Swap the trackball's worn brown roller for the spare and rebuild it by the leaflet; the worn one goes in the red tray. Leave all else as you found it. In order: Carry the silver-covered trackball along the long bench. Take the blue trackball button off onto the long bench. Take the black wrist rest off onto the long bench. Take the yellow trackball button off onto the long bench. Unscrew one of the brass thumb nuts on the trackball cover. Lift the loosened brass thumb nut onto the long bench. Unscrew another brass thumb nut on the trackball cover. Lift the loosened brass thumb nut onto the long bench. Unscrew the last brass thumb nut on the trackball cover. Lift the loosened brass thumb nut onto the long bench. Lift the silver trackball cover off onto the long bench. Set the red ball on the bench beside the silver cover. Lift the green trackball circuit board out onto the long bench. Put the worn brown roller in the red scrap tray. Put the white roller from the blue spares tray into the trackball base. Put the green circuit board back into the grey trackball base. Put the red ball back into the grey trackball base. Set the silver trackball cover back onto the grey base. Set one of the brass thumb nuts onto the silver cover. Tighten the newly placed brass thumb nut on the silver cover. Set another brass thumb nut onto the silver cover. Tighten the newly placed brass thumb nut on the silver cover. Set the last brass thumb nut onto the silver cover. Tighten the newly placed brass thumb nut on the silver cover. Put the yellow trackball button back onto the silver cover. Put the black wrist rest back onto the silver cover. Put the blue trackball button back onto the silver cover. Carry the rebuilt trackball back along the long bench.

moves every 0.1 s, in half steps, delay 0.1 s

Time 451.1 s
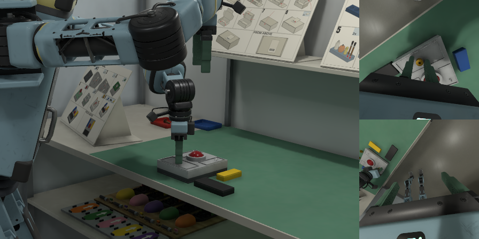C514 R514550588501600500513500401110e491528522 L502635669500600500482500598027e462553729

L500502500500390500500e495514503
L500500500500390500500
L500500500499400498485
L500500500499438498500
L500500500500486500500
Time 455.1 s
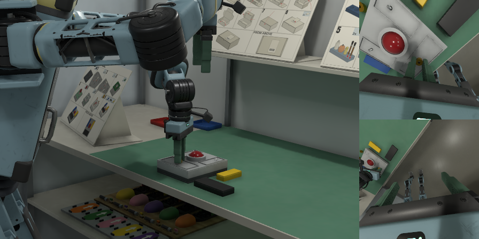C514 R514550588501600500513500401110e491528522 L503636669501600500463501407017e467541726

hold
L499498498500500500510
hold
L499500498
L500502500
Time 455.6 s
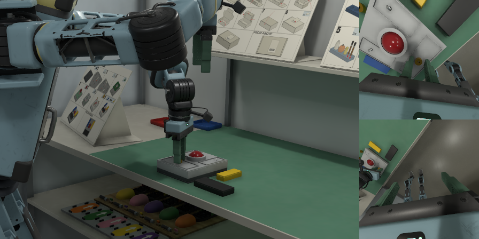C514 R514550588501600500513500401110e491528522 L503635669500600500463500407027e467541726

L500498500
L500480500
L501460502
L502446504500494500500
L503444507500482500503
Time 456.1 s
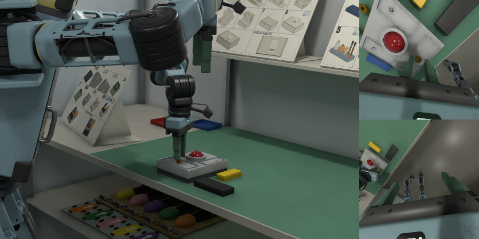C514 R514551588501600500513500401110e491528522 L503631669500600500463500407027e466539727

L512464521500452500500
L521488536500422500500e489492514
L528498546498400501500e487498515
L530498550498390501500e486500517
L528500551500386500500
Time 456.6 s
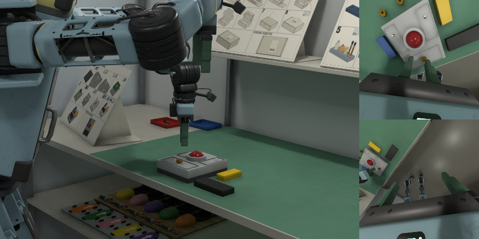C514 R514550588501600500513500401110e491528522 L508623678500600500527500404030e462535732

L530500550499384498500
L531496552499384498500
L529500553500386500500e493500508
L530500550500386500500e495498504
L530500550499384498500e495500504
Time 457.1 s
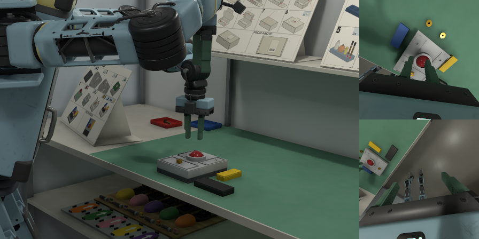C514 R514550588501600500513500401110e491528522 L515623690500600500595500468030e460536735

L529500553499384498500
L529502553500386500500
L529516548500390500500
L526534543500398500500
L519556531502426499500
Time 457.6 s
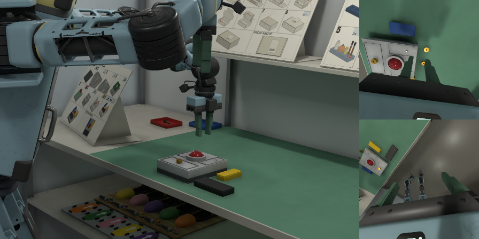C514 R514551588501600500513500401110e491528522 L524625705500600500566501575030e460540734

L511568519501458497500
L506560508501482497500
L503542503
L500522500
L497510499500502500500
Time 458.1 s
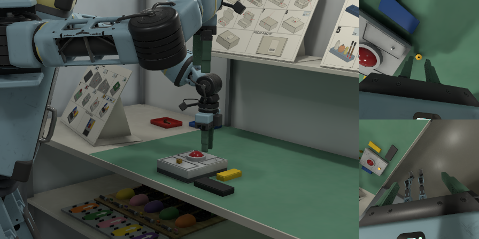C514 R514550588501600500513500401110e491528522 L526640709500600500541500591030e461548731

hold
hold
L502500499
hold
hold
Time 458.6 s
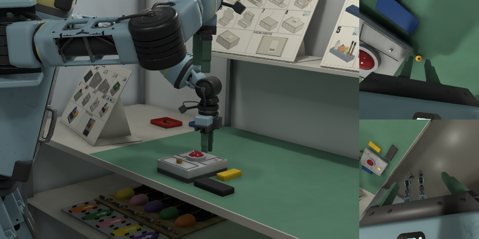C514 R514551588501600500513500401110e491528522 L526640709500600500542500591030e461548731

hold
L502512499
L504522498e509508487
L501526497
L502520499500500500482
hold
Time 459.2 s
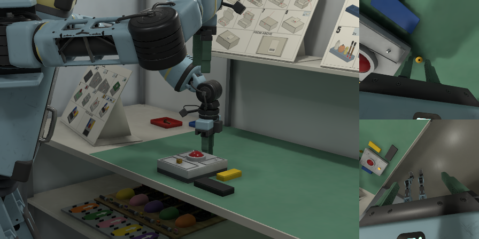C514 R514551588501600500513500401110e491528522 L526644709500600500542500591030e463549729

L500504500
hold
L500498500
L500482500
L500460500500496500500
L497436497500484500500
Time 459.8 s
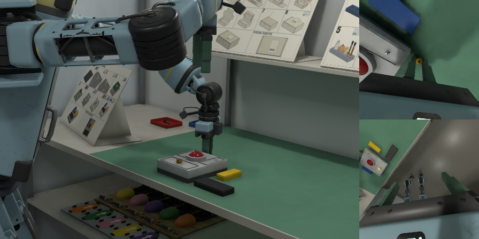C514 R515551588501600500513500401110e491528522 L526644708500600500542500591017e463549729

L493424494500468500500
L489432490500438500500
L484448485498412501500
L483470482498400501500e493472510
L483484482500396500500
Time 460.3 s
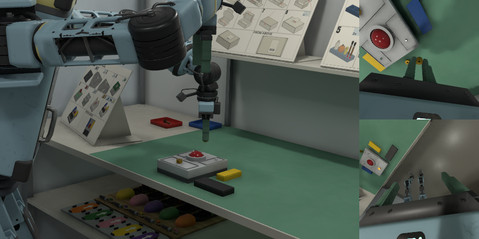C514 R514551588501600500513500401110e491528522 L524627706500600500499500600017e460539735

L481492482500394500500
L481492482500394500500
L481492482500396500500
L483492482500396500500e497484503
L483492482500396500500e500484500
